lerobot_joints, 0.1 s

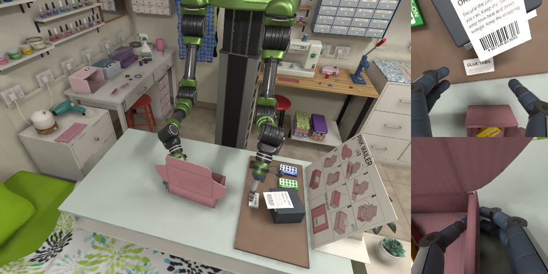R joints -14 23 71 45 -55 66, 741 2 332, 71 9 -70, 13 -99 0, 6, tips 0 -16 144, 12 7 147, -12 7 145. L joints 15 24 94 11 -79 164, 645 356 404, 0 0 -100, 100 -3 0, 94, tips 0 56 146, 12 -56 147, -12 -55 147. Torso joints 578. Base. Camera 1283 421 1156, -70 -33 -63, -43 90 2
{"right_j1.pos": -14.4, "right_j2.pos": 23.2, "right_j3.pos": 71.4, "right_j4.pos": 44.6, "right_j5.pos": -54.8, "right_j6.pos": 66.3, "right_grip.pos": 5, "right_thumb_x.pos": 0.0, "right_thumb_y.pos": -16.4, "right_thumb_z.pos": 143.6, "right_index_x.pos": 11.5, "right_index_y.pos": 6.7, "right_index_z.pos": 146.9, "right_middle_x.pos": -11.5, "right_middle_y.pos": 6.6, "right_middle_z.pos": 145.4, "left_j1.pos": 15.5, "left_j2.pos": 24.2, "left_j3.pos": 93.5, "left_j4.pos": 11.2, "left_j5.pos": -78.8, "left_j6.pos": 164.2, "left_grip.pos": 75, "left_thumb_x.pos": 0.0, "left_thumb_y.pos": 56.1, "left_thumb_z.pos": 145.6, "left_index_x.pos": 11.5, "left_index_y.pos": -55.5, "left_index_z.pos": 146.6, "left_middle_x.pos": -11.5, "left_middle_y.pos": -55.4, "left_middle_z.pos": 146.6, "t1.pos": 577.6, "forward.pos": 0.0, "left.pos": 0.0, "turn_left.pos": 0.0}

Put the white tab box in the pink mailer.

{"right_j1.pos": -14.3, "right_j2.pos": 23.3, "right_j3.pos": 71.1, "right_j4.pos": 44.7, "right_j5.pos": -54.8, "right_j6.pos": 66.2, "right_grip.pos": 0, "right_thumb_x.pos": 0.0, "right_thumb_y.pos": -11.9, "right_thumb_z.pos": 142.2, "right_index_x.pos": 11.5, "right_index_y.pos": 0.2, "right_index_z.pos": 143.7, "right_middle_x.pos": -11.5, "right_middle_y.pos": 5.6, "right_middle_z.pos": 145.1, "left_j1.pos": 15.2, "left_j2.pos": 23.4, "left_j3.pos": 91.9, "left_j4.pos": 10.2, "left_j5.pos": -76.3, "left_j6.pos": 165.4, "left_grip.pos": 75, "left_thumb_x.pos": 0.0, "left_thumb_y.pos": 56.9, "left_thumb_z.pos": 145.4, "left_index_x.pos": 11.5, "left_index_y.pos": -55.9, "left_index_z.pos": 146.0, "left_middle_x.pos": -11.5, "left_middle_y.pos": -55.8, "left_middle_z.pos": 146.4, "t1.pos": 577.4, "forward.pos": 0.0, "left.pos": -0.2, "turn_left.pos": 0.0}
